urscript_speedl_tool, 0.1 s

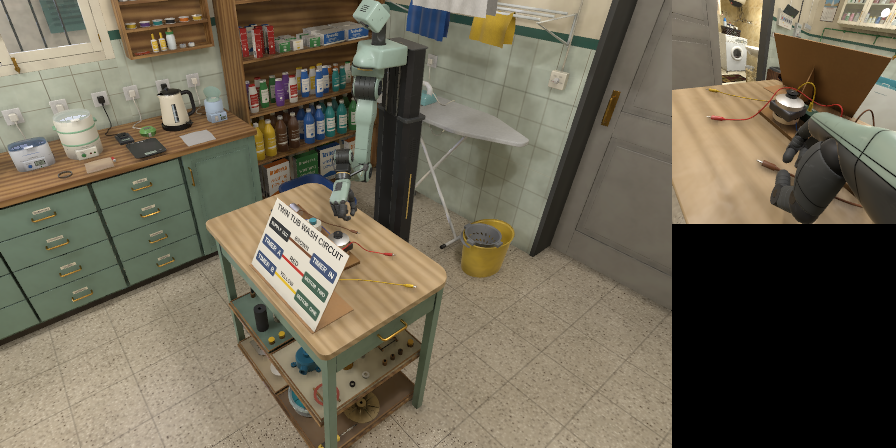R 52 1028 1480, 31 92 -23, -48 -5 -87, 5, tips 22 39 128, 24 74 131, 8 52 89, -13 48 79. Base. Camera 1077, -1 58 81, 100 1 0

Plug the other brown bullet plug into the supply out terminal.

speedl(in_tool([0.000, 0.000, 0.000, 0.00, 0.00, 0.00]), a=5)
rq_move(245)
set_thumb([0.000, 0.000, 0.000])
set_index([0.000, 0.000, 0.000])
set_middle([0.000, 0.000, 0.000])
set_ring([0.000, 0.000, 0.000])
set_base([0.000, 0.000, 0.00])
